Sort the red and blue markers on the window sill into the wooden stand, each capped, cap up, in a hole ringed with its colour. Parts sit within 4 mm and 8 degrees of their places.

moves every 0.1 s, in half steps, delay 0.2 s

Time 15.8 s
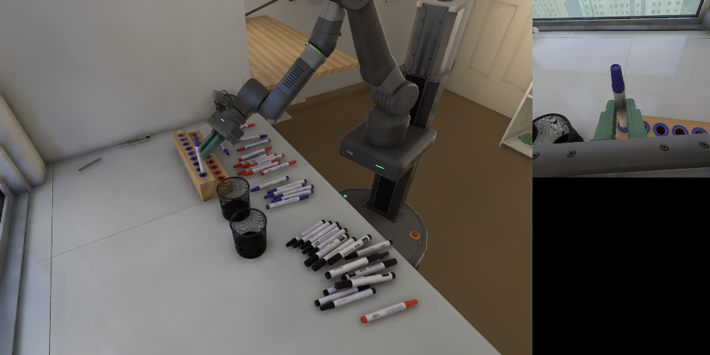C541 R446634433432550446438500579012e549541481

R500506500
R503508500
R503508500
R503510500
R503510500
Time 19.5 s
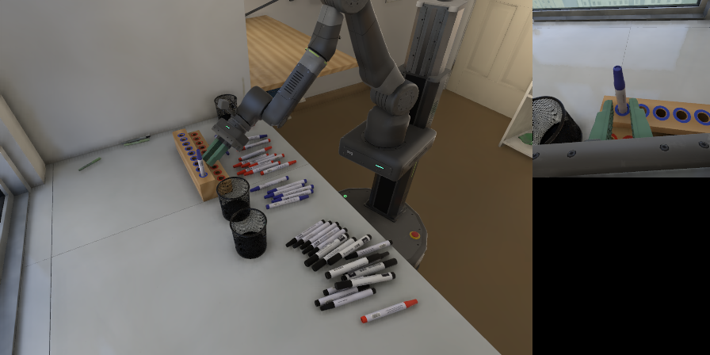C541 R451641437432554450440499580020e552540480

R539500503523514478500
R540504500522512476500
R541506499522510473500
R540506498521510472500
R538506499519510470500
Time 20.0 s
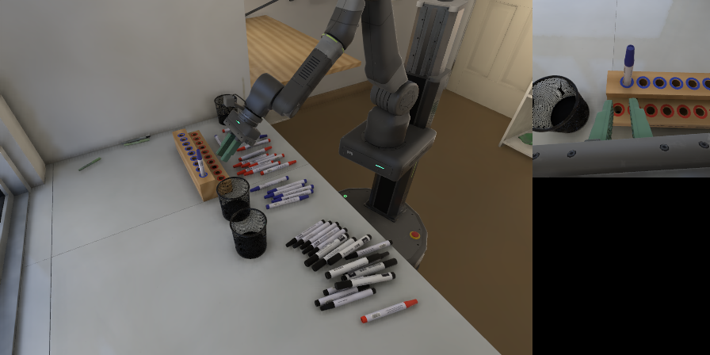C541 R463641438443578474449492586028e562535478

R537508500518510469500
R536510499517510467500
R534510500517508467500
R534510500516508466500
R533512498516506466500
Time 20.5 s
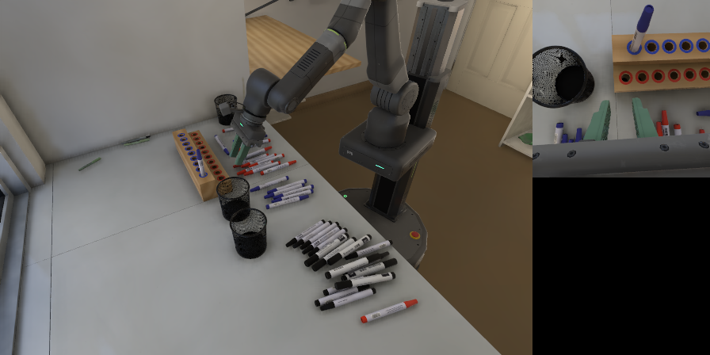C541 R472643437465593491455491589028e562537474

R531512500514506464500
R531512500513506466500
R530514501513504466500
R528516500511502464500
R528518500510502463500
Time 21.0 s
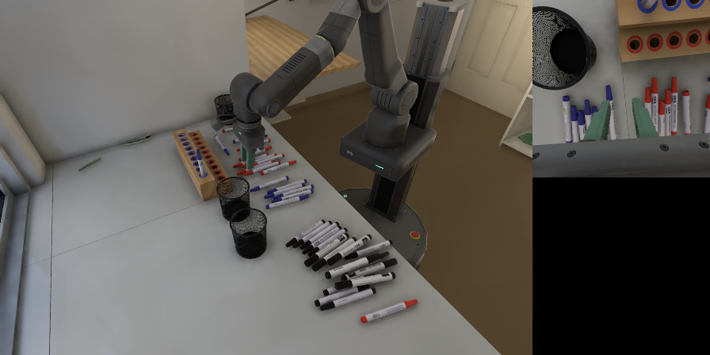C541 R481647437500600507457494590028e554543468

R528518500510502465500
R524518501508502469500
R520518502508500472500
R517518501506500479500
R511518501504500486500
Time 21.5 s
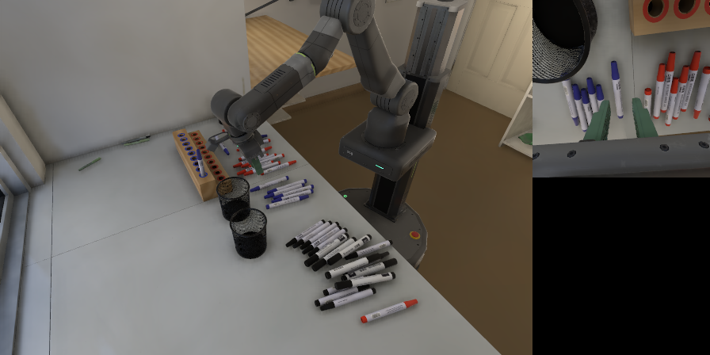C541 R487652436529595515457499590028e544553462

R507512502
R504508502
hold
hold
hold
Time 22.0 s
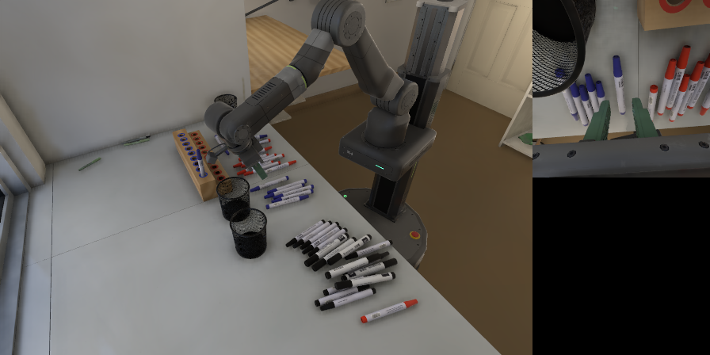C541 R489656436537591517457500590028e541556460

R512516505
R522534510
R525540511
R522540510
R518534509
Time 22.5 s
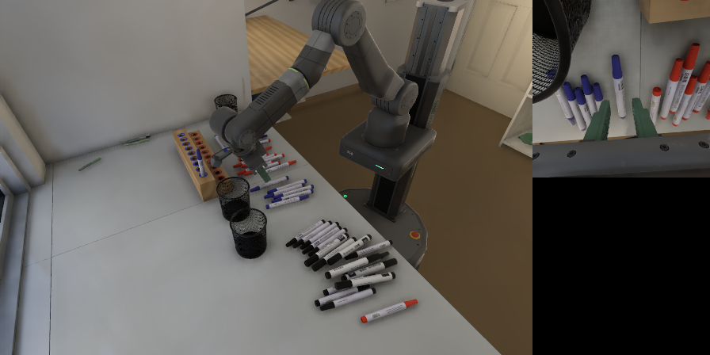C541 R493662438537591517457500590028e542557460

R512526505
R504514502
R503506500
R501502502
hold
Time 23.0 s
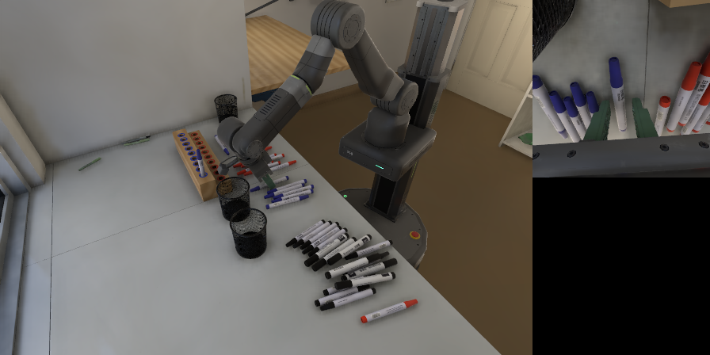C541 R495668439537591517457500590028e541558459

R501498502500500500472
hold
hold
hold
hold
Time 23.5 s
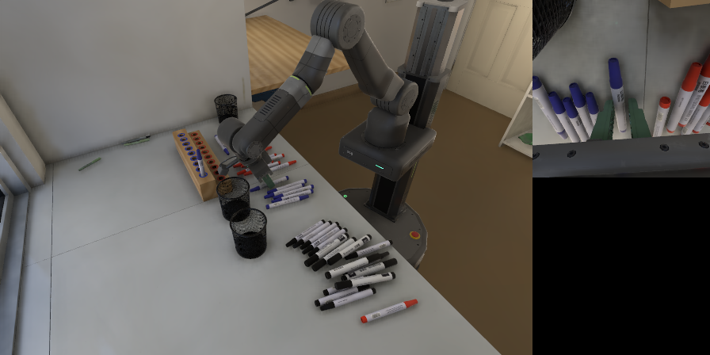C541 R495668439537591517457500590013e541558459

hold
R503482500
R500464500500502503500
R493452501495502512500
R487448503491500521500
R481450503486500527500
R474456501485500531500
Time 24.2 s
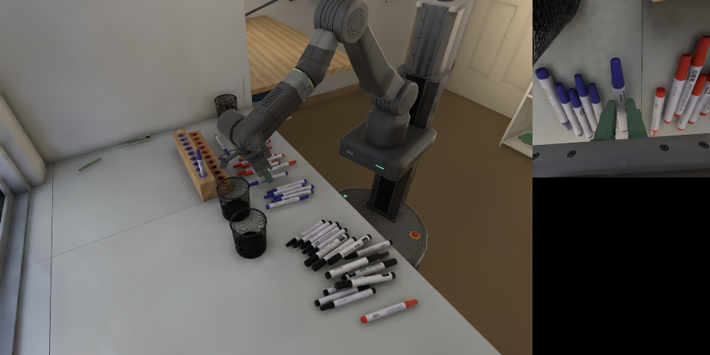C541 R494661439531594514458500591012e546551463

R470460502486500533500
R469464503486500533500
R467466502485500531500
R467468502485500531500
R467470502486498533500
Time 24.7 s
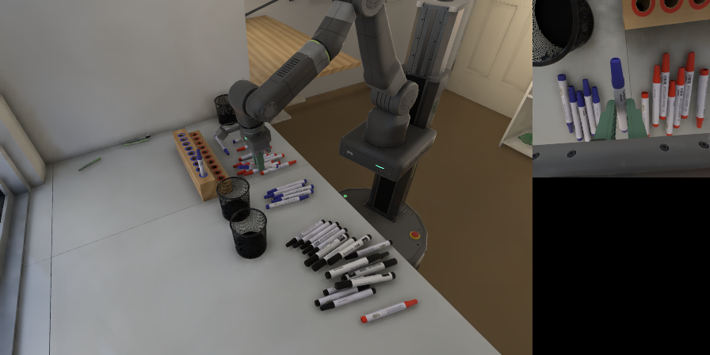C541 R486650440502600501458500591012e557540472

R466470503486498533500
R466472503486498533500
R464474501486498533500
R464474501485498531500
R463474503485498531500
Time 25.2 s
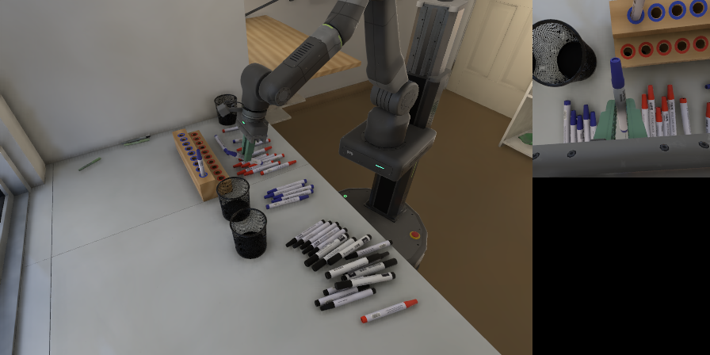C541 R475641440469594486456499590012e564535478

R460474502485496531500
R459478504483496533500
R459480504483496533500
R457478502485496531500
R454480502485494531500
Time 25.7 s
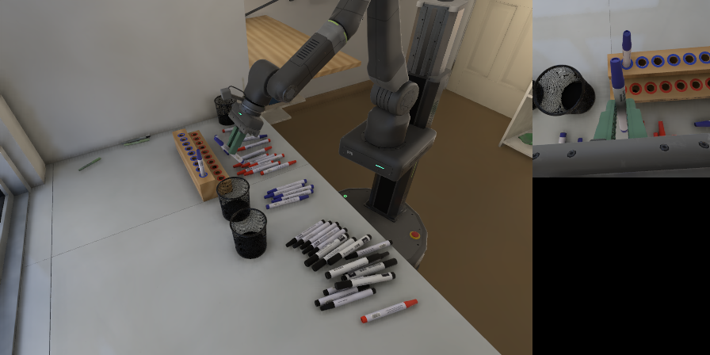C541 R463635440444577471454500589012e565533482

R454486502482494531500
R450488503482494531500
R450490503483494530500
R454496502485494526500
R462502501487494522500
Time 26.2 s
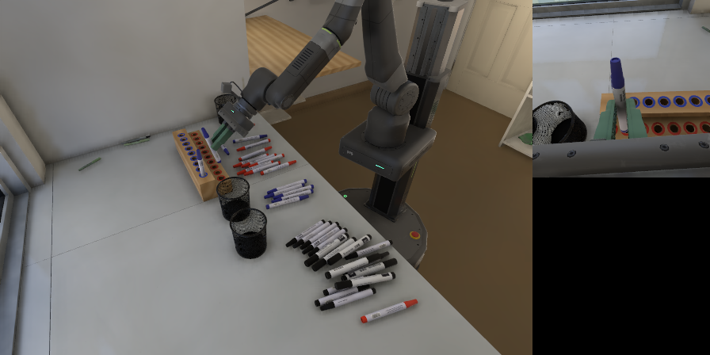C541 R450632441427553457449499586012e557537482

R470508499490496513500
R482514497495498507500
R492512499
R498508501498500501500
hold
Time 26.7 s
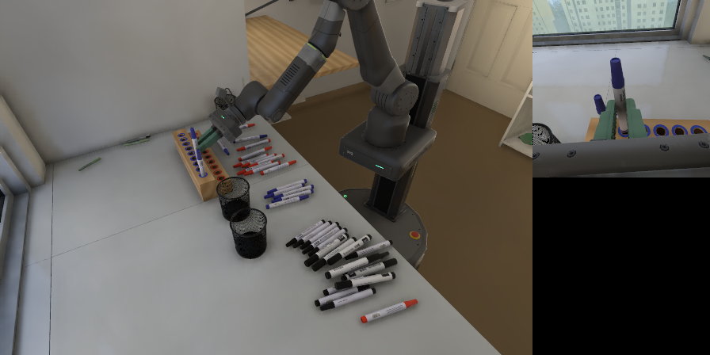C541 R442634440423541451446499584012e548542481

hold
hold
R504500499
hold
R503502500
R503506500
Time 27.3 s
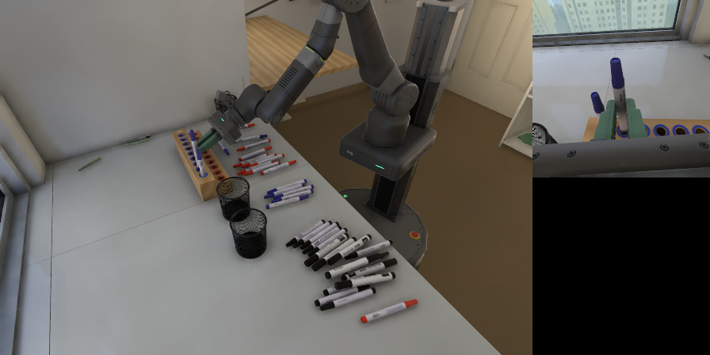C541 R442635440423541451446500584012e548543480

R503510500
R503510500
R503510500
R503508500
R501508502
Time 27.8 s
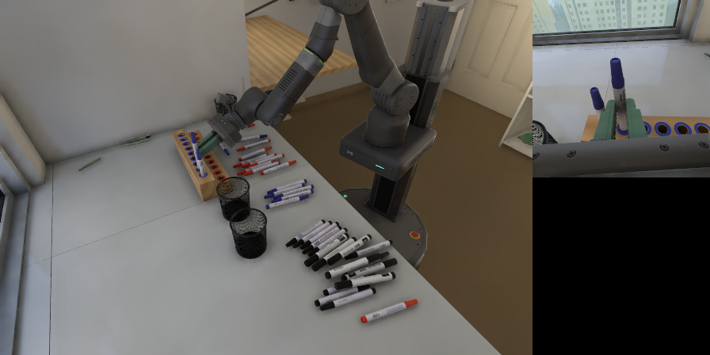C541 R442638440423541451446500584012e546544479

R501510502
R503510500
R503510500
R503508500
R503508500
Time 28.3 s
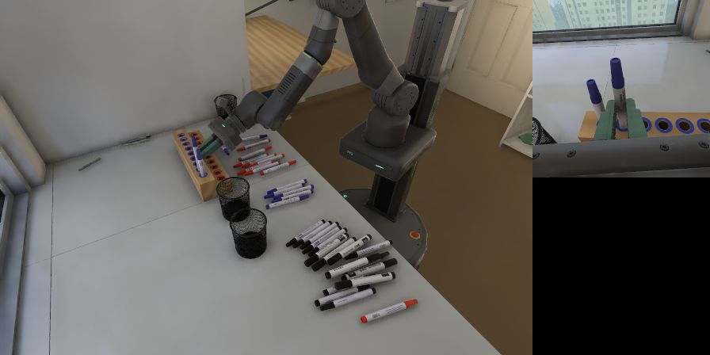C541 R442641440423541451446500584012e544546479

R503510500
R503510500
R503508500
R503510500
R503510500
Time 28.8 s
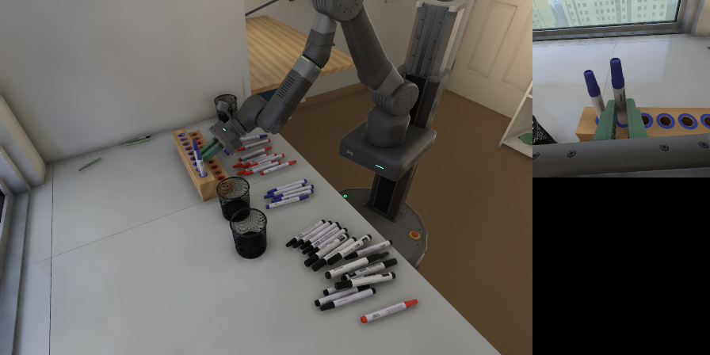C541 R442644440423540451446500584012e543547478

R503510500
hold
hold
R503498500
hold
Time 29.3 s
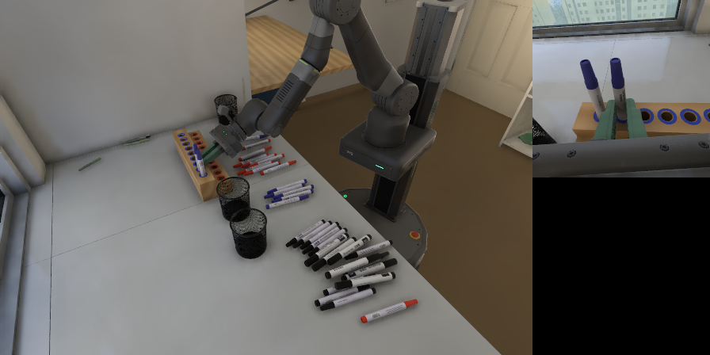C541 R442646440423541451446500584012e541548477

R503498500500500500510
R503498500500500500508
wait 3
R501498502
hold
hold
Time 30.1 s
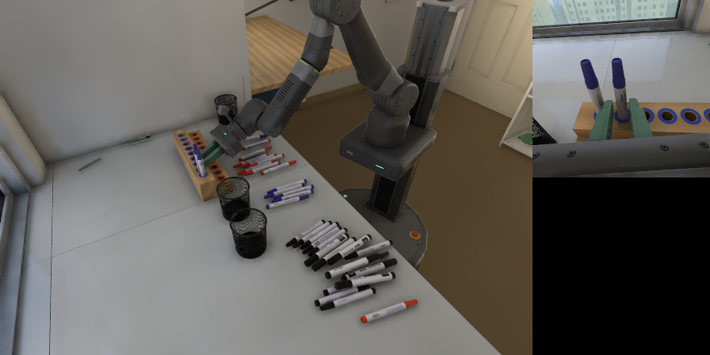C541 R442646440423541451446500584020e541548477

hold
R515486508
R527476516503500500500
R529472525511498501500
R526480531524494501500
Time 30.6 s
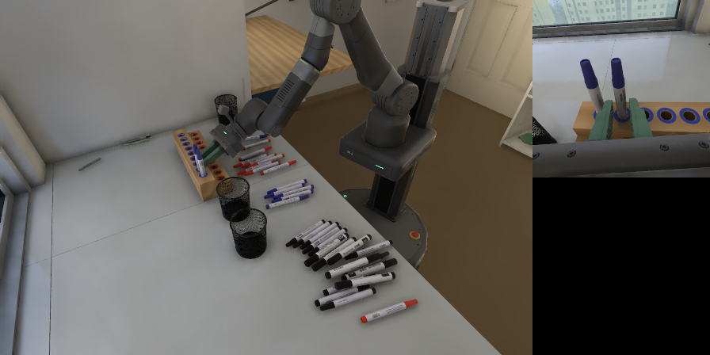C541 R444645441423541451446500584020e544546479

R520488533531492500500
R516494531534490500508
R512496529536490499500
R512498529537490497500
R510498531536488499500
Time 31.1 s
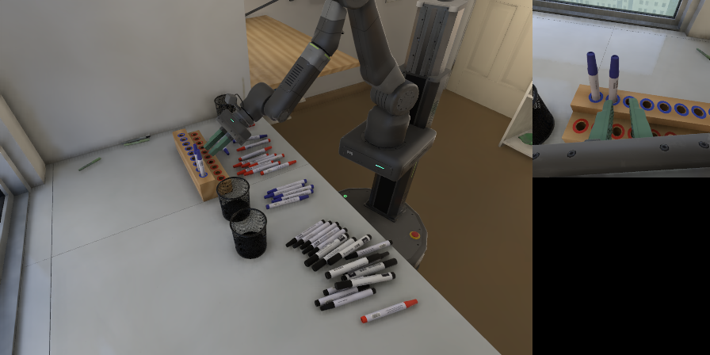C541 R449641450426552458441478577020e552539484

R509500529536488499500
R509502529536488496500
R509502526536486496500
R506502529536486496500
R506502529535486494500
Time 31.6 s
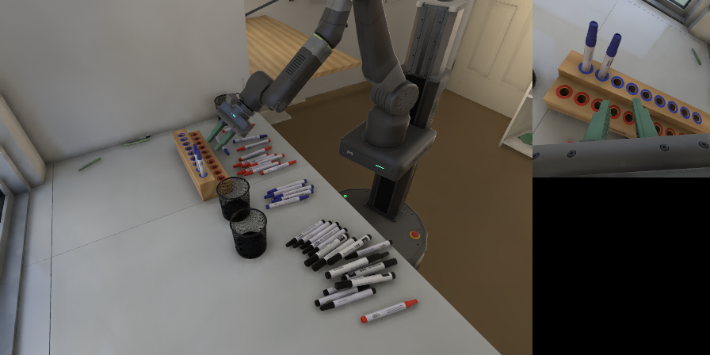C541 R452642457432567470432456558028e555537486

R506504529533486493500
R506504526533486493500
R506504526533486493500
R506504526533486493500
R505504527533484490500
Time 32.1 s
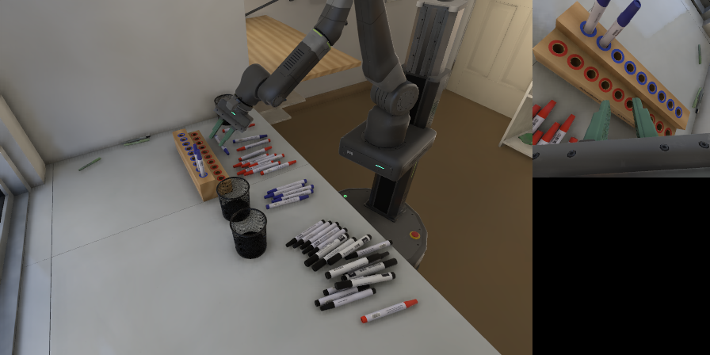C541 R453643465439578485422446531028e556536486

R505506527532484488500
R506506526532484488500
R506506526532484488500
R505506525531486487500
R505508527531486484500
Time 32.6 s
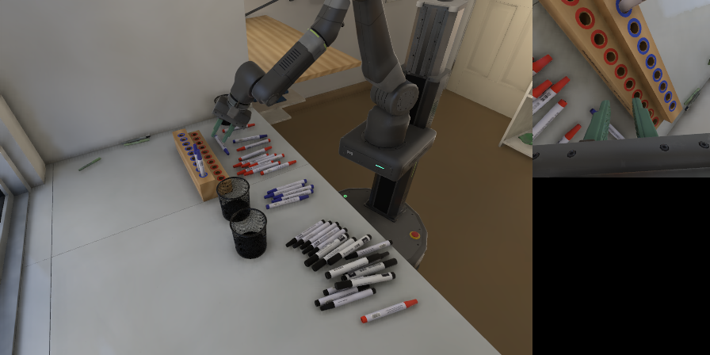C541 R454645472449586503414449501028e554538485

R505508527531484484500
R505510527530484483500
R504510526530486483500
R504512526529486481500
R504514526527486480500
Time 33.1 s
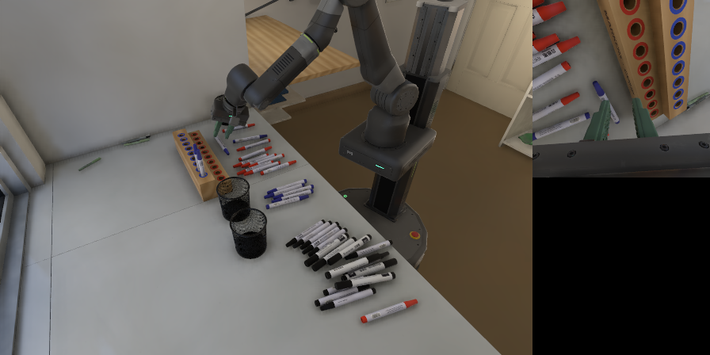C541 R455648480461589522409466475028e549542483

R505514527527488480500
R504514523524490482500
R503516519520490483500
R503516516515494487500
R500516513509498492500
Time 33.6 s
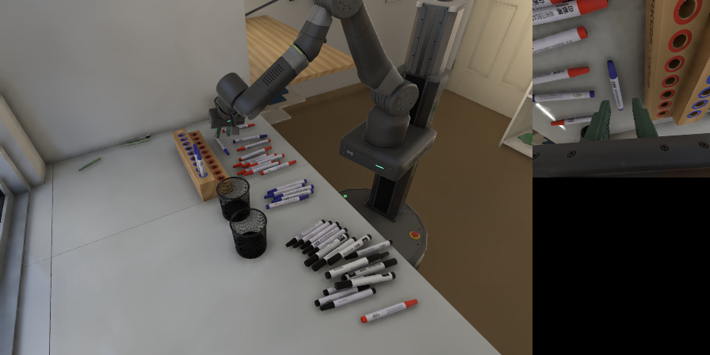C541 R455652487474588540409492459028e541547479

R501512507505498496500
R501508504
R501504502500500500500
R503500500
hold
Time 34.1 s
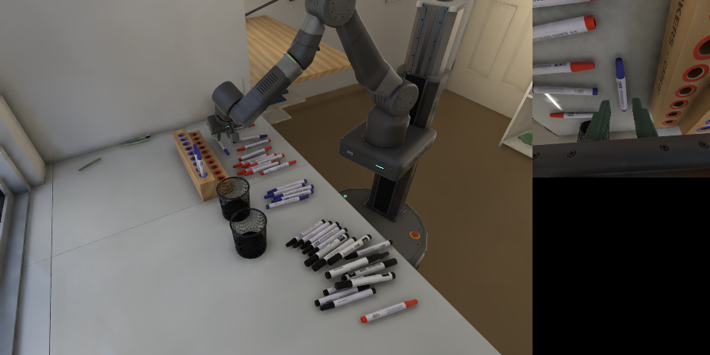C541 R455656489478586545410500456028e538550479

hold
R496514511
R490530522
R488538526
R490538522
